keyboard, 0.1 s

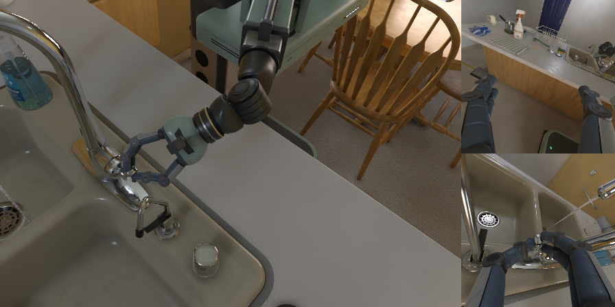R -140 516 330, -82 50 -28, -56 -59 58, 7, tips 0 -13 144, 12 12 145, -12 11 145. L 705 382 669, -42 40 -82, -91 -21 36, 126, tips 0 75 145, 12 -74 147, -12 -74 147. Camera 662, 6 81 59, 100 -7 0

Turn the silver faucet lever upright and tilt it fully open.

R> d1 f2 s1 i2 q1 j1 x7
